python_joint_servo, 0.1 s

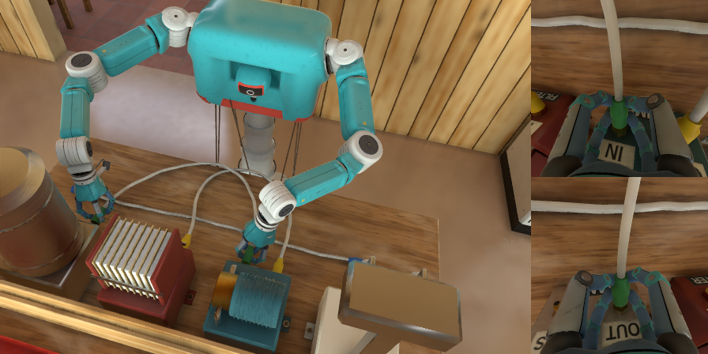R joints 73 51 -67 66 87 -72 -17, 620 -299 67, 20 13 -97, 67 70 24, 24, tips 0 -14 120, 18 0 122, 0 23 122, -19 0 122. L joints 69 33 -52 67 72 -77 -3, 618 142 67, 23 -24 -94, -67 66 -33, 24, tips 0 16 121, 17 0 121, 0 -22 122, -21 0 122. Torso joints 441. Base. Camera 1088 268 1011, -61 -13 -78, -26 96 5
right.servo_j([1.279, 0.885, -1.174, 1.152, 1.518, -1.265, -0.288])
right.gripper.move(0.024)
right.move_thumb(0.000, -0.014, 0.120)
right.move_index(0.018, 0.000, 0.122)
right.move_middle(0.000, 0.023, 0.122)
right.move_ring(-0.019, 0.000, 0.122)
left.servo_j([1.213, 0.576, -0.915, 1.172, 1.249, -1.346, -0.050])
left.gripper.move(0.024)
left.move_thumb(0.000, 0.016, 0.121)
left.move_index(0.017, 0.000, 0.121)
left.move_middle(0.000, -0.022, 0.122)
left.move_ring(-0.021, 0.000, 0.122)
torso.move(0.441)
base.move(0.000, 0.000, 0.000)

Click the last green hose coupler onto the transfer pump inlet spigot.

right.servo_j([1.283, 0.875, -1.174, 1.131, 1.518, -1.266, -0.299])
right.gripper.move(0.009)
right.move_thumb(0.000, 0.016, 0.096)
right.move_index(-0.028, 0.002, 0.068)
right.move_middle(0.000, -0.025, 0.067)
right.move_ring(0.027, 0.002, 0.071)
left.servo_j([1.216, 0.571, -0.916, 1.156, 1.249, -1.344, -0.059])
left.gripper.move(0.009)
left.move_thumb(-0.001, -0.017, 0.092)
left.move_index(-0.027, -0.001, 0.073)
left.move_middle(-0.002, 0.026, 0.067)
left.move_ring(0.027, -0.001, 0.065)
